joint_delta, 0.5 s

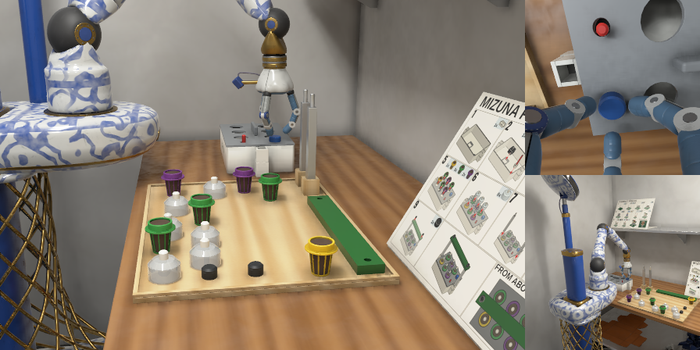R joints -34 41 -35 107 35 42 -73, 514 57 111, 2 1 -100, 61 79 2, 36, tips 0 -26 147, 23 13 147, -23 13 147. Torso joints 585. Base. Camera 278 -1319 394, 14 95 -28, 99 -15 0

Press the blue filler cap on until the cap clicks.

R503504504500503495498503t500498500i501501500m498501500
